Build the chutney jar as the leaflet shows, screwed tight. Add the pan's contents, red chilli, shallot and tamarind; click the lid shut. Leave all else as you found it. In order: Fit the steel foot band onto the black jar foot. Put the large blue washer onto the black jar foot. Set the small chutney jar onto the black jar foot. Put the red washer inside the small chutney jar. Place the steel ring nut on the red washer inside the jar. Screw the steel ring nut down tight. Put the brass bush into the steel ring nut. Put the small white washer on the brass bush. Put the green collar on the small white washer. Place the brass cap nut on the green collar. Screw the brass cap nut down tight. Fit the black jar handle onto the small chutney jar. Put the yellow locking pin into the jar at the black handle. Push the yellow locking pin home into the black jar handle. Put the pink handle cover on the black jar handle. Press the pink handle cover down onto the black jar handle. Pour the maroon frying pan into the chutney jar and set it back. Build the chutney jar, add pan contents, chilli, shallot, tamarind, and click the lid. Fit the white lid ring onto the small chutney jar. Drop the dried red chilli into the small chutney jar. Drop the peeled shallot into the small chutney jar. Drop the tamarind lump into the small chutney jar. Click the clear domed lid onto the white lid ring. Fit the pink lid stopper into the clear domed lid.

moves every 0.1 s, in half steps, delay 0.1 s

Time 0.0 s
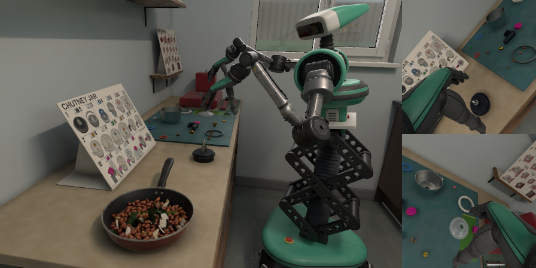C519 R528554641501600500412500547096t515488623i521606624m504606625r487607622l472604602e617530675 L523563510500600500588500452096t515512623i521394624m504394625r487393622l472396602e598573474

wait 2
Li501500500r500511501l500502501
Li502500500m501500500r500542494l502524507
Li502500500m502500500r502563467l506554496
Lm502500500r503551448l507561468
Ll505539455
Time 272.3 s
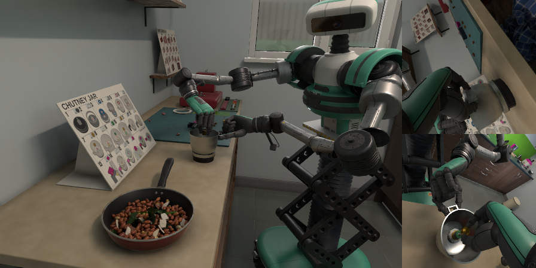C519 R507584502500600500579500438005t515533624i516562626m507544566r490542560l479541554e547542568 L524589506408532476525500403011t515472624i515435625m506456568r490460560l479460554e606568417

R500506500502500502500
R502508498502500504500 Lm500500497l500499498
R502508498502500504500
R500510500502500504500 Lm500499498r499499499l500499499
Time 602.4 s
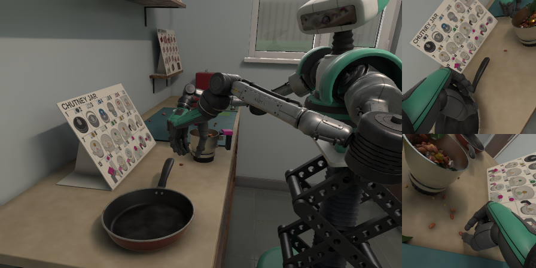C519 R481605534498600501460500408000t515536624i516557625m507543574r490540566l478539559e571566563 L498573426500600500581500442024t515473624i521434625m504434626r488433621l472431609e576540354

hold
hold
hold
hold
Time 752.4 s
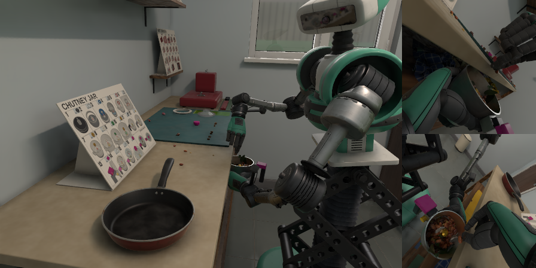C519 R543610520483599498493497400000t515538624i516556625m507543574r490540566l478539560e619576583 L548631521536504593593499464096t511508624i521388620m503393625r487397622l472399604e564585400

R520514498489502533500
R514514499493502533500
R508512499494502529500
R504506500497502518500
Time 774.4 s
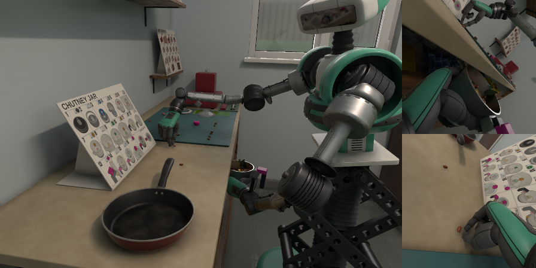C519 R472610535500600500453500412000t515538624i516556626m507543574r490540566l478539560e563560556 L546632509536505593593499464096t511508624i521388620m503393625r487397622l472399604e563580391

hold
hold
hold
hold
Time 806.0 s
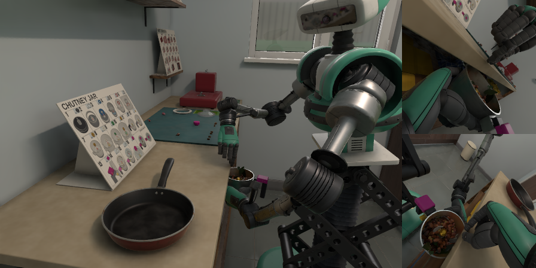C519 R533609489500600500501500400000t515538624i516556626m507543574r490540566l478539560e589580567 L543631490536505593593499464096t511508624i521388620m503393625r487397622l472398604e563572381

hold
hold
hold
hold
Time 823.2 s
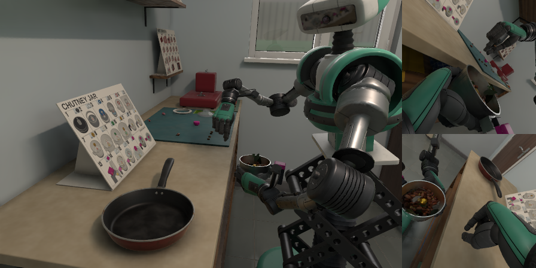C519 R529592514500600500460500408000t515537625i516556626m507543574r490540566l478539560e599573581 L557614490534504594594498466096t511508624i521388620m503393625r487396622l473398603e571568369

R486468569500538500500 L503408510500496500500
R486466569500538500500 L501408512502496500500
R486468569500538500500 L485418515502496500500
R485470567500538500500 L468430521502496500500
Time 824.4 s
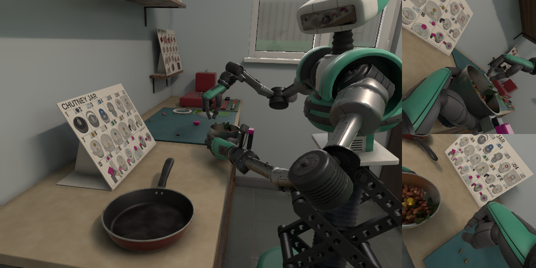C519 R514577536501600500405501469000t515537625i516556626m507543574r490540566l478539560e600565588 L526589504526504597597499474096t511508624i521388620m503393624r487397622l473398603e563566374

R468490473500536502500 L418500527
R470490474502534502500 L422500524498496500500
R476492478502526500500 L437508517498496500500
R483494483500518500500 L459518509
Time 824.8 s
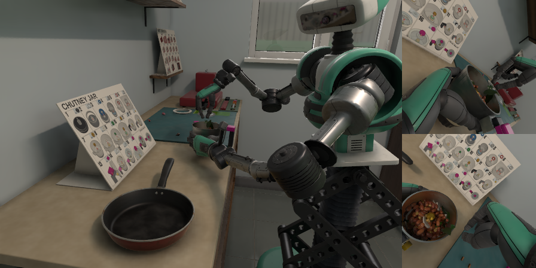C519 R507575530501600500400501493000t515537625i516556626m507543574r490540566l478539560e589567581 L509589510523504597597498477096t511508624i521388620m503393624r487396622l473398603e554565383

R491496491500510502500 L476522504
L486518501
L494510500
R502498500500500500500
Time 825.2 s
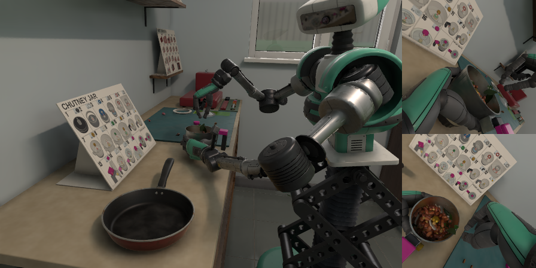C519 R505575529500600500400500500000t515537625i516556626m507543574r490540566l478539560e585568578 L504594511523504597597498477096t511508624i521388620m503393624r487397622l473398603e550564388

R502498500
hold
hold
Ll499501501
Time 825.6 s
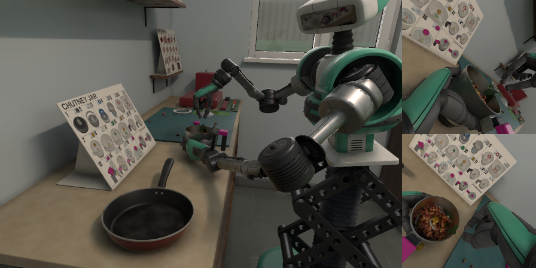C519 R505575529500600500400500500000t515537625i516556626m507543574r490540566l478539560e585567578 L504594511523504597597498478096t511508624i521388620m503393624r487397622l473398604e550564388

hold
hold
hold
hold
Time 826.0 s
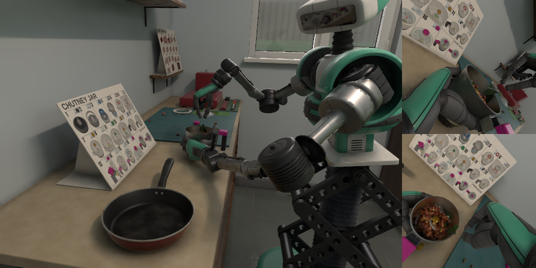C519 R505575529500600500400500500000t515537625i516556626m507543574r490540566l478539560e585567578 L504594511523504597597498478096t511508624i521388620m503393624r487397622l472398604e550564388

hold
L500498500
L500500500
L500502500
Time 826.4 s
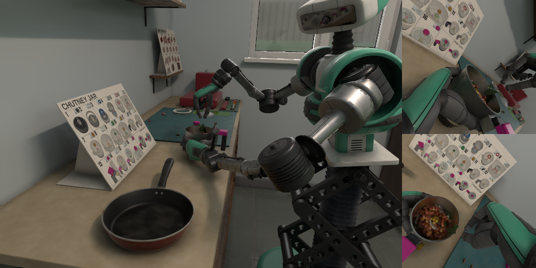C519 R505575529500600500400500500000t515537625i516556626m507543574r490540566l478539560e585567578 L504594511522504597597498478096t512508624i521388620m503393624r487397622l472399604e550564388

L502502500
L502502500
L500498500
hold
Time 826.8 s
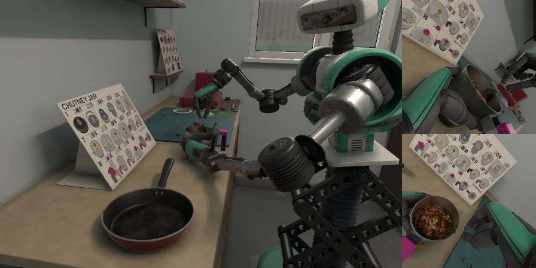C519 R505575529500600500400500500000t515537625i516556626m507543574r490540566l478539560e585567578 L504595511522504597597498478096t514508624i522388620m504393624r487397622l472399604e550564388

hold
hold
hold
hold
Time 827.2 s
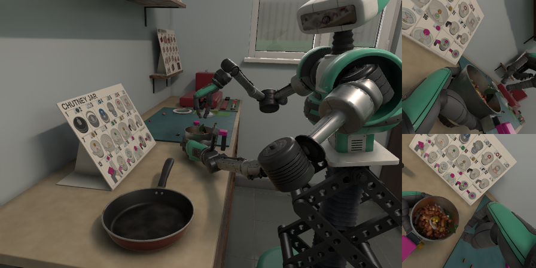C519 R505575529500600500400500500000t515537625i516556626m507543574r490540566l478539560e585567578 L504595511522504597597498478096t513508624i522388620m504393625r487397622l472399604e550564388

hold
hold
hold
hold
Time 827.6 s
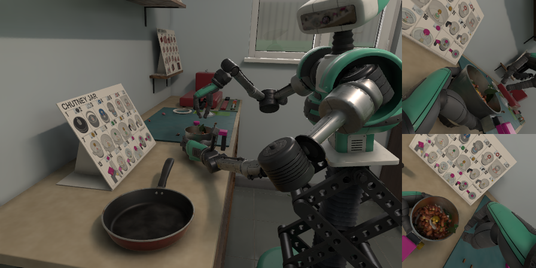C519 R505575529500600500400500500000t515537625i516556626m507543574r490540566l478539560e585567578 L504595511522504597597498478096t513508624i522388620m504393625r487397622l472399604e550564388

hold
hold
hold
hold
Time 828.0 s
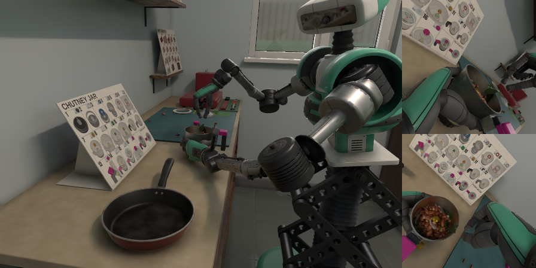C519 R505575529500600500400500500000t515537625i516556626m507543574r490540566l478539560e585567578 L504595511522504597597498478096t513508624i522388620m504393625r487397622l472399604e550564388

hold
hold
hold
hold
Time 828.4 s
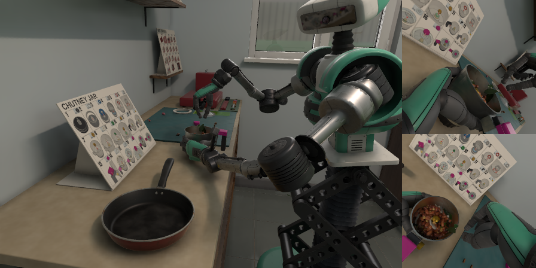C519 R505575529500600500400500500000t515537625i516556626m507543574r490540566l478539560e585567578 L504595511522504597597498478096t513508624i522388620m504393625r487397622l472399604e550564388

hold
hold
hold
hold
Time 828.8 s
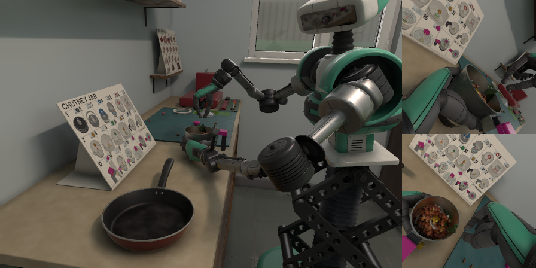C519 R505575529500600500400500500000t515537625i516556626m507543574r490540566l478539560e585567578 L504595511523504597597498478096t513508624i522388620m504393625r487397622l472399604e550564388

hold
hold
hold
hold
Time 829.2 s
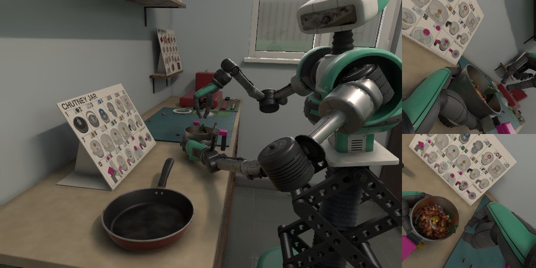C519 R505575529500600500400500500000t515537625i516556626m507543574r490540566l478539560e585567578 L504595511523504597597498478096t513508624i522388620m504393625r487397622l472399604e550564388

hold
hold
hold
hold
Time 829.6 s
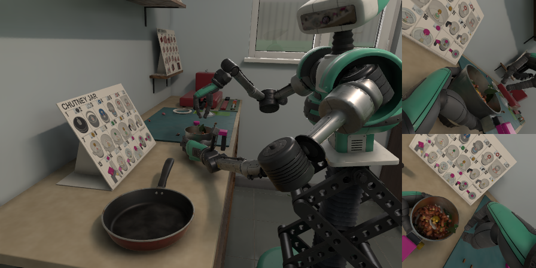C519 R505575529500600500400500500000t515537625i516556626m507543574r490540566l478539560e585567578 L504595511523504597597498478096t513508624i522388620m504393625r487397622l472399604e550564388

hold
hold
hold
hold
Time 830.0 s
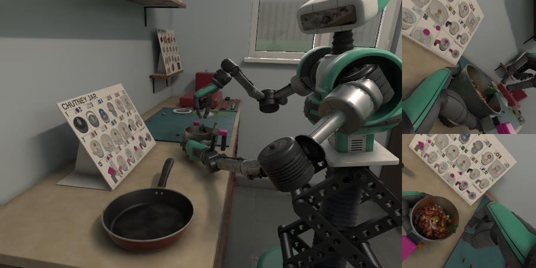C519 R505575529500600500400500500000t515537625i516556626m507543574r490540566l478539560e585567578 L504595511523504597597498478096t513508624i521388620m504393625r487397622l472399604e550564388

hold
hold
hold
hold
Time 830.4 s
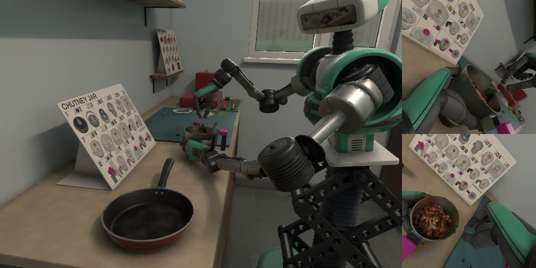C519 R505575529500600500400500500000t515537625i516556626m507543574r490540566l478539560e585567578 L504595511523504597597498478096t513508624i521388620m504393625r487397622l472399604e550564388

hold
hold
hold
hold
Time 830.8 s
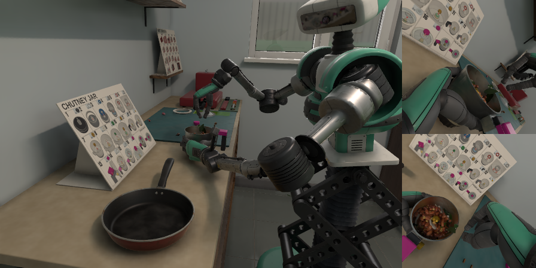C519 R505575529500600500400500500000t515537625i516556626m507543574r490540566l478539560e585567578 L504595511523504597597498478096t513508624i521388620m504393625r487397622l472399604e550564388

hold
hold
hold
hold
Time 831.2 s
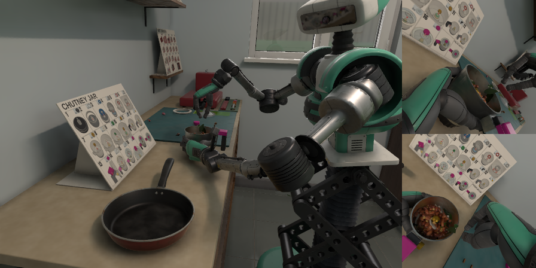C519 R505575529500600500400500500000t515537625i516556626m507543574r490540566l478539560e585567578 L504595511523504597597498478096t513508624i521388620m504393625r487397622l472399604e550564388

hold
hold
hold
hold
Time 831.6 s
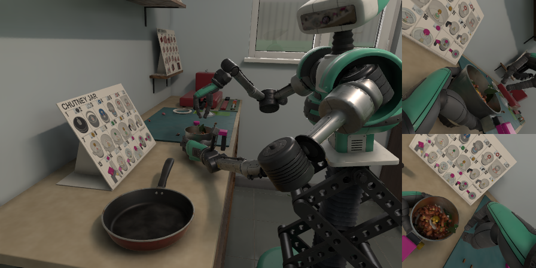C519 R505575529500600500400500500000t515537625i516556626m507543574r490540566l478539560e585567578 L504595511523504597597498478096t513508624i521388620m504393625r487397622l472399604e550564388

hold
hold
hold
hold
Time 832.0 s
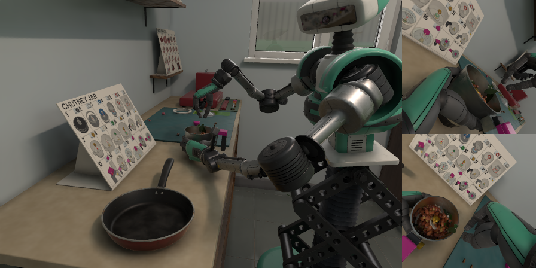C519 R505575529500600500400500500000t515537625i516556626m507543574r490540566l478539560e585567578 L504595511523504597597498478096t513508624i521388620m504393625r487397622l472399604e550564388

hold
hold
hold
hold
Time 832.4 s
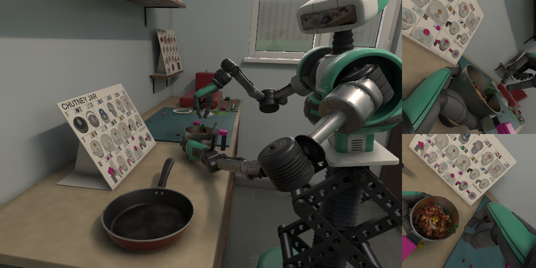C519 R505575529500600500400500500000t515537625i516556626m507543574r490540566l478539560e585567578 L504595511523504597597498478096t513508624i521388620m504393625r487397622l472399604e550564388

hold
hold
hold
hold
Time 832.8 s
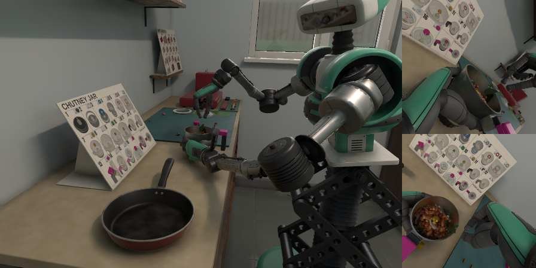C519 R505575529500600500400500500000t515537625i516556626m507543574r490540566l478539560e585567578 L504595511523504597597498478096t513508624i521388620m504393625r487397622l472399604e550564388

hold
hold
hold
hold
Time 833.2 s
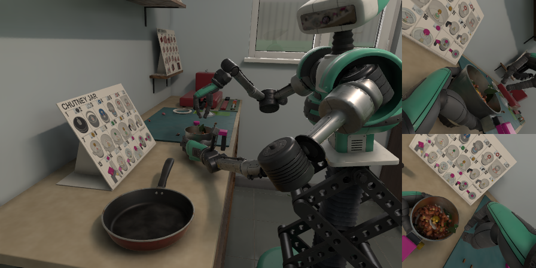C519 R505575529500600500400500500000t515537625i516556626m507543574r490540566l478539560e585567578 L504595511523504597597498478096t513508624i521388620m504393625r487397622l472399604e550564388

hold
hold
hold
hold
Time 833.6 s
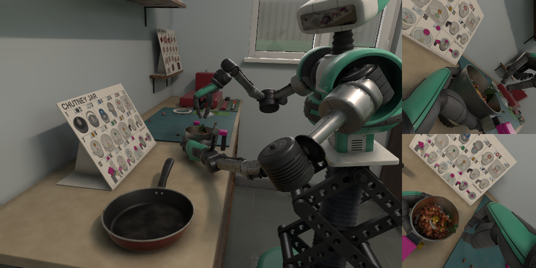C519 R505575529500600500400500500000t515537625i516556626m507543574r490540566l478539560e585567578 L504595511523504597597498478096t513508624i521388620m504393625r487397622l472399604e550564388

hold
hold
hold
hold
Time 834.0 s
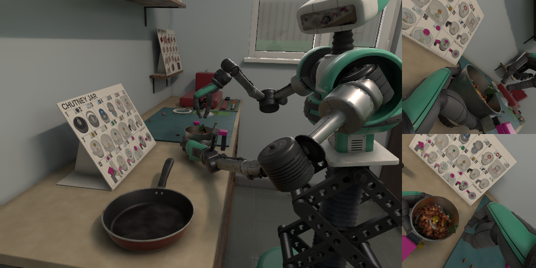C519 R505575529500600500400500500000t515537625i516556626m507543574r490540566l478539560e585567578 L504595511523504597597498478096t513508624i521388620m504393625r487397622l472399604e550564388

hold
hold
hold
hold
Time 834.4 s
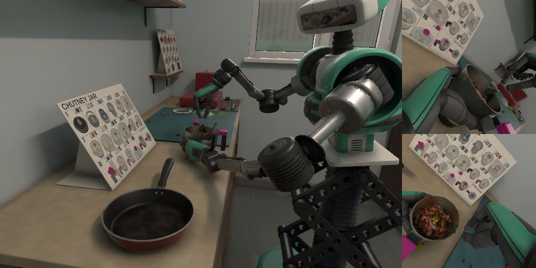C519 R505575529500600500400500500000t515537625i516556626m507543574r490540566l478539560e585567578 L504595511523504597597498478096t513508624i521388620m504393625r487397622l472399604e550564388

hold
hold
hold
hold
